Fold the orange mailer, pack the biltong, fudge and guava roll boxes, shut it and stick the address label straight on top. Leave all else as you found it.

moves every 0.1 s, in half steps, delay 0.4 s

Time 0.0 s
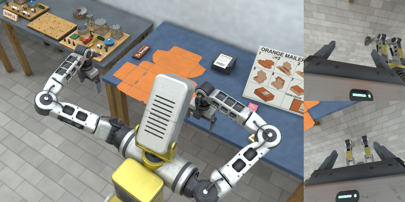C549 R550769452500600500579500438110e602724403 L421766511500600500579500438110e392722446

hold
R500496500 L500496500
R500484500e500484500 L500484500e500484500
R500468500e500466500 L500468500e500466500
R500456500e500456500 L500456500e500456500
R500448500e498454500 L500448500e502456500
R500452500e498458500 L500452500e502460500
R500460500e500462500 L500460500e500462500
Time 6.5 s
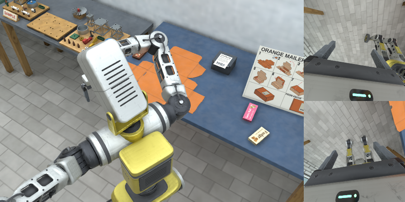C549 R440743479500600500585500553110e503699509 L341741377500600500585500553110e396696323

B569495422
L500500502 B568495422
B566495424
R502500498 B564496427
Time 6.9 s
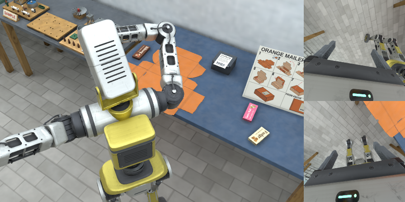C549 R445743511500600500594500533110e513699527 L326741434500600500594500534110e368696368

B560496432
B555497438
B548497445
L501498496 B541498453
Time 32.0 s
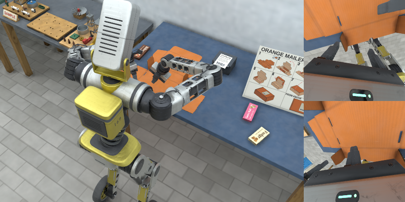C549 R499803556463590524574544449000e565729490 L469794551508599491542488410088e396760565

L486502508508562502500
L486502508508562502500
L485502505508562502500
L487502506506556501500
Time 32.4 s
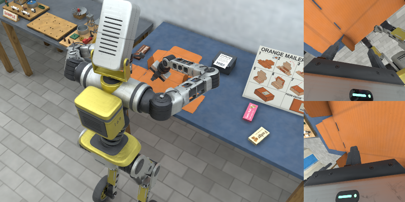C549 R498804561458587528572550451000e563735491 L465794552503600494498494400088e395757566

L493502505504534501500
L498500502502512500500
L500500500
hold
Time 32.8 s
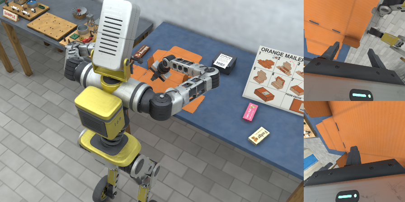C549 R498804561458587528572550451000e563735491 L462795553501600499453499412088e393755567

R497504504
R483522513e482510519 L500500500
R467542522e467520532 L500500502
R460552527
R463554525 L500508502
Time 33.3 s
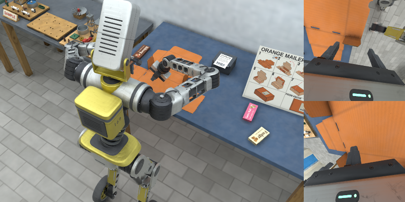C549 R498804561458587528572550451000e563735491 L462795554500600500444500417088e392754567

R477552516 L503552505
R493546505 L506594509
R500528500 L510574512
R502526498 L511530518
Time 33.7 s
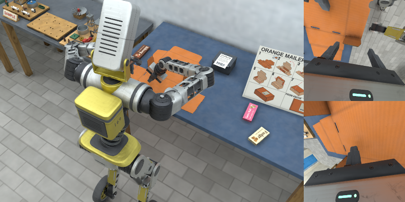C549 R492812565458587528572550451000e557739497 L462795554500600500444500417088e392754567

R502526498 L510500520
L513488519
L516478523
L521470530
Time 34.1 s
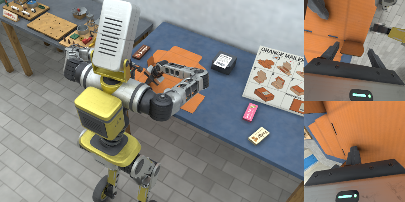C549 R489818567458586529571551452000e553744499 L463809555500600500444500417088e391759565

L527468542
L533472551
L536480558e534480515
L537492560
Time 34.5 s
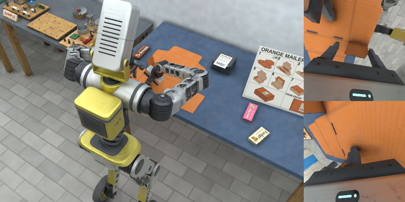C549 R489818567458586529571551452000e553744499 L465807559500600500444500417088e394758566

L536504558
L532514553
R501526496 L530522546
L525526537
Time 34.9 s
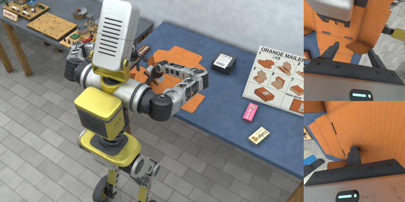C549 R489818568458586529571551452000e553744499 L471800568499600499444499417089e400755569

L516524523
R501520496 L508520512
R499488494
R498450491e510462502 L500514502
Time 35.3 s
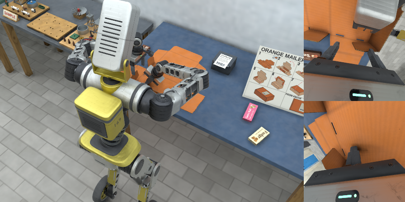C549 R489818568458586529571551452000e553744499 L478800578500600499444499417088e407754570

R496418491e516440499
R492410486
R483422470
R477438453
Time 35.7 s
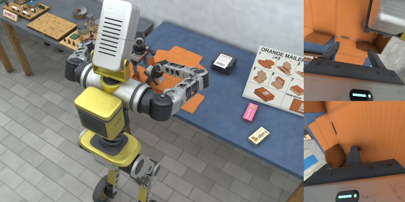C549 R489817567458586528572550452000e554743499 L481802581500600499444499417087e410754570

R472470444
R471500448
R482524468
R494534491
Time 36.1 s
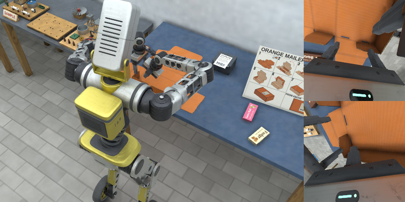C549 R487800563459587528572550451000e558731498 L481802581500600499444499417087e410754570

R502534502e495510505
R505526507e493508507
R505526507
hold
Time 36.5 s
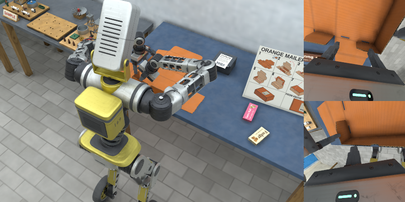C549 R482797553459587528572550451000e560729496 L480802581500600499444499417087e410754570

R505524507498500498500
hold
L498508500
L503482507
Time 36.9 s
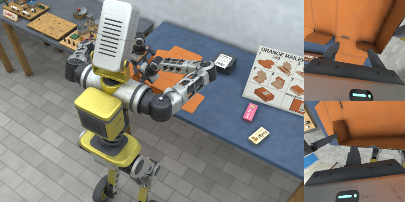C549 R482800553458586529571551452000e559730496 L480802581500600500444500417087e410754570

L513454519500500500500
L529458542
L541484561
L545500572
L547502572500502500500
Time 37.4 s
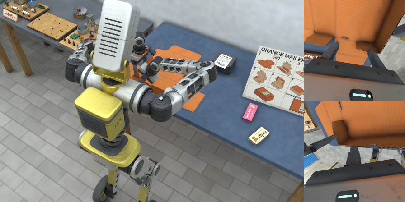C549 R482800553458586529572551452000e559730496 L481800582500600500444500417088e410754570

L549502573
L546510568
L525554539
L503596507e509534485
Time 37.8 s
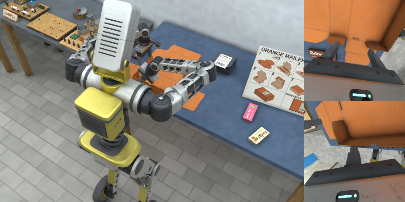C549 R482800553458586529572551453000e559730496 L488795593500600500444499417088e420749571

L492580490e485532493
L490532486
L489502486
L486490487
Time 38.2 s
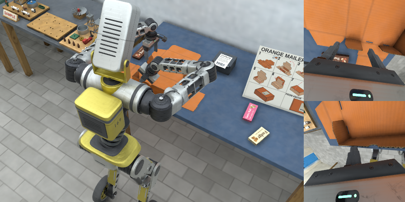C549 R482800553458586529571551453000e559730496 L497799605500600499443499418088e435746569

L484480479
L479474470
L473474460
L466478453
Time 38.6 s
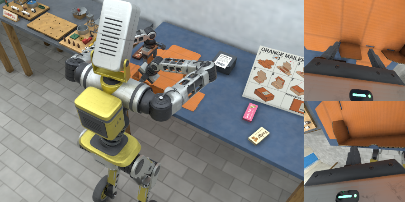C549 R482800553458586529571551453000e559730496 L495808603500600500443500418088e431751568

L461488448
L460500445
L462510446
L465518450
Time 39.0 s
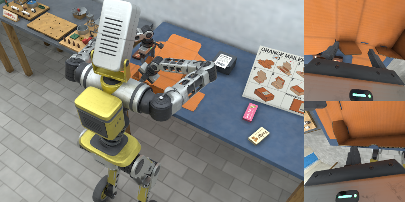C549 R482800553457586529571552453000e559730496 L491802597501600502443502418089e424750570

L471524458
L476526467
L484524479
L492518490495500503484
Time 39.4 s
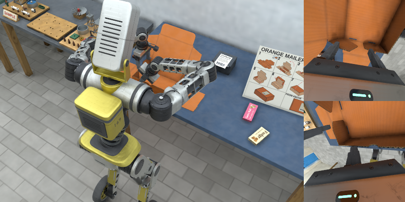C549 R482800553458586529571552453000e559730496 L484798587502600503443503418088e413752571

L496516497
L502518509498498500483
L504518511
R505516497 L502518509500498500500
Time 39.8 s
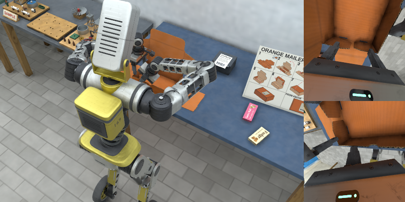C549 R482800553458586529571552453000e559730496 L479801580501600502443502418087e408754570

R515484495 L502516509
R534450490494502497500 L502516509
R560444483493502493500
R583472471489500486500
